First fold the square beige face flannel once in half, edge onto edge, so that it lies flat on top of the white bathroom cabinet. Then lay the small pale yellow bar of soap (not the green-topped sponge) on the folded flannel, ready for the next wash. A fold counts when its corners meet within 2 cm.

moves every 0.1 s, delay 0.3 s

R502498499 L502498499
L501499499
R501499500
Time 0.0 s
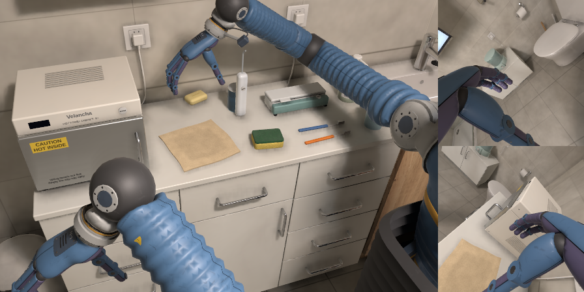C540 R488655500500600500405500469116t515473639i523611642m506611642r489611637e584667580 L445656342500600500595500531116t515527639i523389642m506389642r489389637e555665287

R501499500e499503499 Le500499504
Re500502499 L502499500
Re499502498 Le501496503
Re498505498 Le501497503
Re499504498 Le502495503
Re500503497 L501499499e502494503
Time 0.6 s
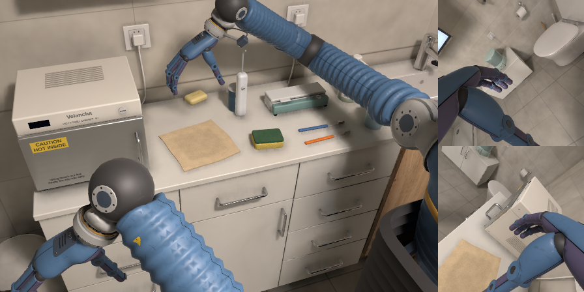C540 R488655500500600500405500469116t515473639i523611642m506611642r489611637e584668580 L445655342500600500595500531116t515527639i523389642m506389642r489389637e556664287

Re500504497 Le503494503
R502500499e500504496 Le503494503
Re501503496 L501500499e503493503
Re502503496 Le504492503
Re503501496 Le504491503
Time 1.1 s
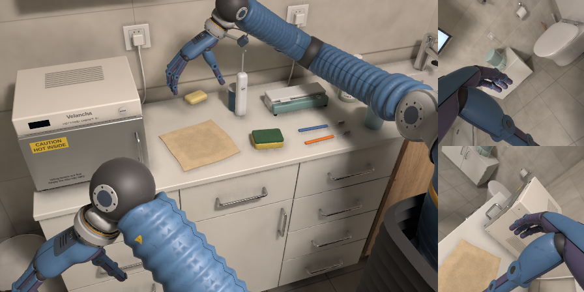C540 R488656500500600500405500469116t515473639i523611642m506611642r489611637e584670578 L445656342500600500595500531116t515527639i523389642m506389642r489388637e558661286

Re503501496 Le504490503
Re503501496 Le504492503
Re504500496 Le503492504
Re505499496 Le504491504
Re506498496 Le504489503
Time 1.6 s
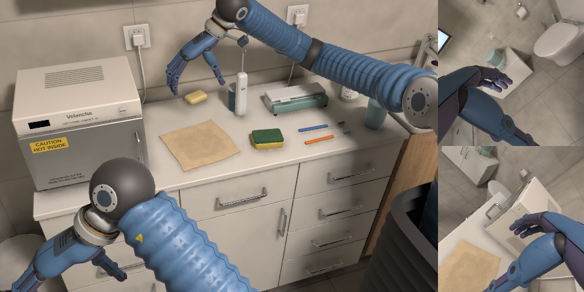C540 R488656500500600500405500469116t515473639i523611642m506611642r489611637e585670577 L445656342500600500595500531116t515527639i523389642m506389642r489388637e561656286

Re506497496 Le504489503
Re506497496 Le503490503
Re506497496 Le503491504
R501498499e506496496 Le503490504
Re507495496 L502498500e503489504
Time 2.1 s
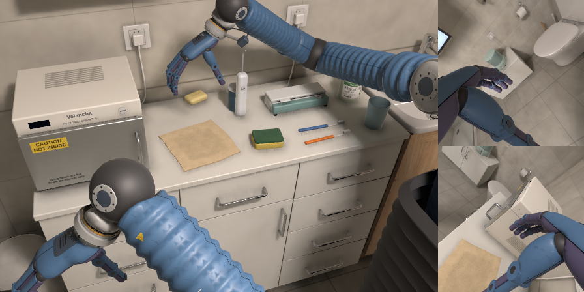C540 R488656500500600500405500469116t515473639i523611642m506611642r489611637e588669575 L445656342500600500595500531116t515527639i523389642m506389642r489388637e563651285

Re508495496 Le503489504
Re508494496 Le503489504
Re508494496 Le503489504
Re508493496 L501498499e503489504
Re508493496 Le502489504
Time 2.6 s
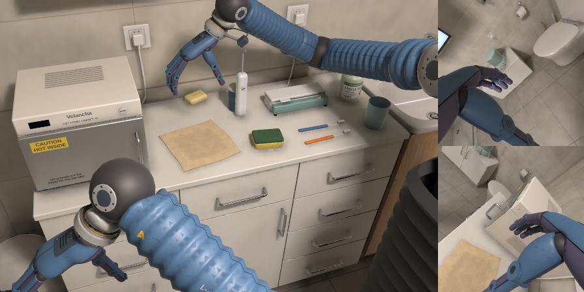C540 R488656500500600500405500469116t515473639i523611642m506611642r489611637e591666573 L445656342500600500595500531116t515527639i523389642m506389642r489388637e566645285

Re508493496 Le502489504
Re507493497 Le502490504
R502497499e506493497 L502498499e501492504
Re505495497 Le500494504
Re503496498 Le500494504
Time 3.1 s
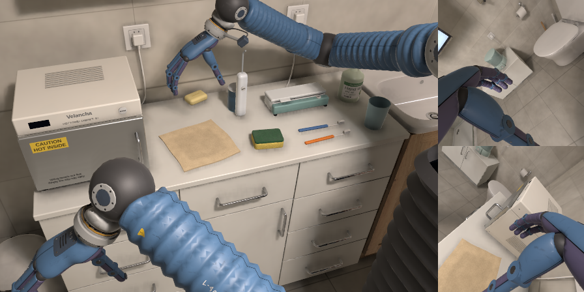C540 R488656500500600500405500469116t515473639i523611642m506611642r489611637e596663571 L445656342500600500595500531116t515527639i523389642m506389642r489388637e568639285

Re503497498 Le499495504
hold
Re501497499 L501497500e498497504
R501497500
hold
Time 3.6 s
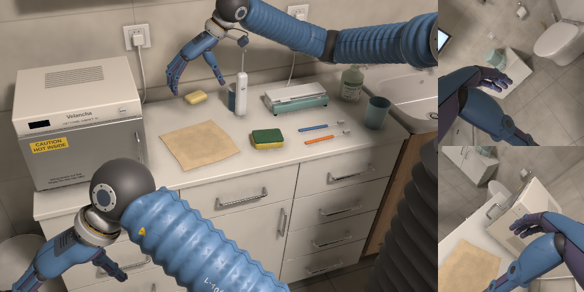C540 R488656500500600500405500469116t515473639i523611642m506611642r489611637e599660570 L445656342500600500595500531116t515527639i523389642m506389642r489388637e570635285

L502497499
hold
hold
R502497499
hold
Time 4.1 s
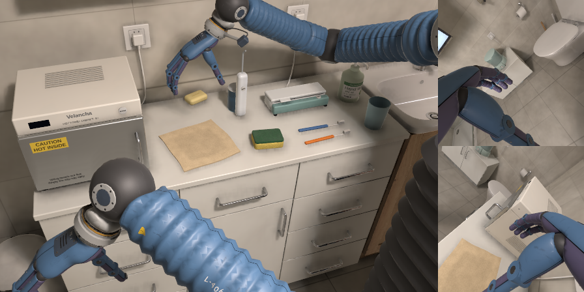C540 R488656500500600500405500469116t515473639i523611642m506611642r489611637e599659570 L445656342500600500595500531116t515527639i523389642m506389642r489389637e570635285

Ri499500500m500495500
Ri497500500m499473496r499485502
Ri494500500m499442476r499448489
Ri493500500m500435454r501425455
Rm501457452r503442437
Rm502483465r503476449
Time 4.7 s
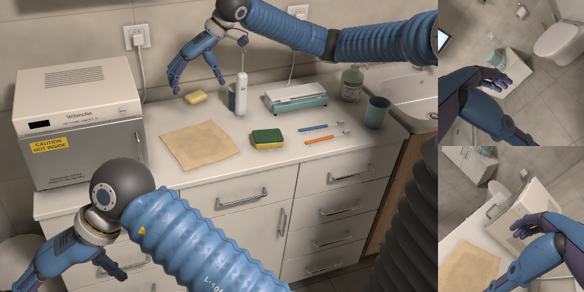C540 R488656500500600500405500469113t515473639i521611642m505591640r489601639e599659570 L445656342500600500595500531116t515527639i523389642m506389642r489388637e570635285

Rm501496484r501497477
Rm500499492r500500493
R501497498t500502501i500499500m500500497
R499496491500502502500t500505502i500495500r500500499
R495495481500504504500t500507502i500492500
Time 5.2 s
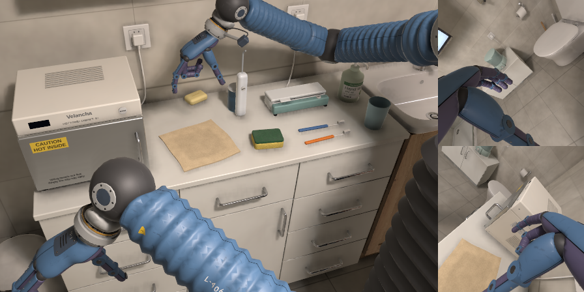C540 R488656500500600500405500469085t515473639i515611642m507534583r491531572e599659570 L445656342500600500595500531116t515527639i523389642m506389642r489389637e570635285

R491494468500506506500t500509502i500490500
R487492458500507507500t500510501i500490500
R485491451500508508500t500508503i500490500e465507477
R485490449500509509500t500510500i500490500e463515469
R485490448500510510500i500490500e462520463
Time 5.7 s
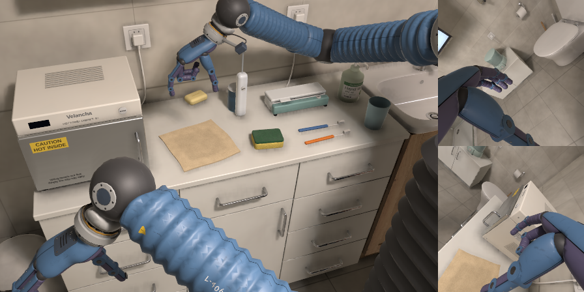C540 R484654490494600500403494475070t515483641i515601642m507534580r491531571e594658568 L445656342500600500595500531116t515527639i523389642m506389642r489388637e570635285

R485491448500510510500t500504498i500489500
R484491448499509510500t500503499i500489500
R484491448499509510500t500508499i500489500
R484491448500509510500t500510500i500494500
R484491448500509510500t500508501i500495500
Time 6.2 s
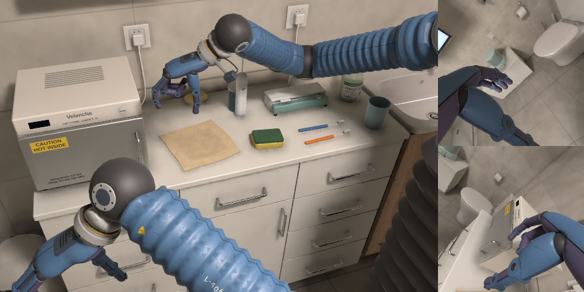C540 R475651466480598503402480491053t515492644i515585642m507534580r491531571e574664552 L445656342500600500595500531116t515527639i523389642m506389642r489389637e570634285

R484491448500510510500t500508501i500496500
R485491448500510509500t500510501
R485491448500509509500t499502500i500496499m500499499r500500499
R484492448500509510500t499500500i500499500m500499500r500501500e475503447
R485492452500509509500t499502500i500501500r500501500e478501451
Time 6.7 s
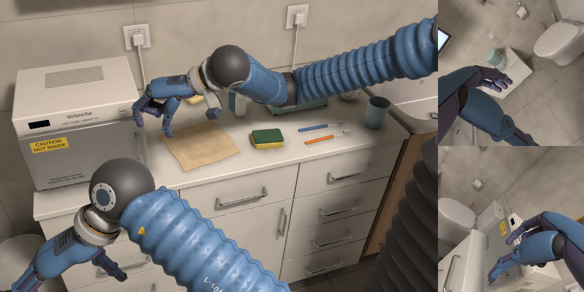C540 R464646436463593508408462509035t516504643i515573642m507535580r491531571e556674524 L445656342500600500595500531116t515527639i523389642m506389642r489389637e570634285

R488492457500508508500t499503500i500499500r500500501e482500456
R491494468500505506500t499505501i500496500m500499498r500500497
R494496479500503504500t499502500i500501500m500499500r500499500
R498497490500502503500i500501500
Rt500502500i500503500m500499501
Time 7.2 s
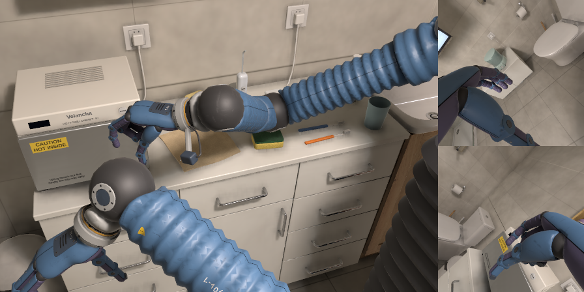C540 R455643412451586515417449523031t515507644i515571642m506535580r491532571e543675497 L445656342500600500595500531116t515527639i523389642m506389642r489389637e570634285

hold
hold
R501498499
Rt499502500
R502497499
